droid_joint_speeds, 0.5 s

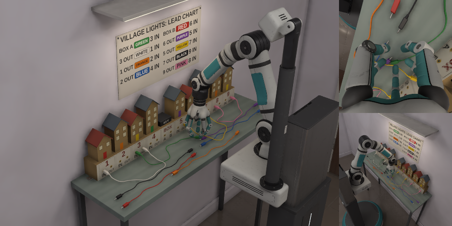R joints 7 18 122 8 44 8, 481 -29 921, -5 10 -99, 93 -36 -9, 50, tips 0 -33 146, 31 -10 146, 20 27 147, -19 27 146, -32 -10 146. Torso joints 667. Base. Camera -800 1597 2229, 58 -64 -50, -74 -67 1

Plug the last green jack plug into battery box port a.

[0.04, -0.01, 0.01, 0.05, -0.12, 0.54, 0.68, 0.000, 0.000, 0.000, 0.000, 0.000, 0.000, 0.000, 0.000, 0.000, 0.000, 0.000, 0.000, 0.000, 0.000, 0.000, 0.000, 0.000, 0.000, 0.000]
